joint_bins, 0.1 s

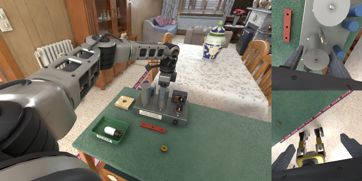R joints 154 32 -120 89 -39 101 -131, 370 -162 1257, 0 0 -100, 0 -100 0, 110. L joints 94 40 -106 58 -80 80 -49, 569 337 921, 1 0 -100, 91 42 0, 64. Torso joints 410. Base. Head 45 35. Camera 102 63 1300, 57 58 -57, 71 -70 0

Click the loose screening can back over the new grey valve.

128 128 128 128 128 128 128 255 128 128 128 128 128 128 128 169 128 128 128 128 128 128
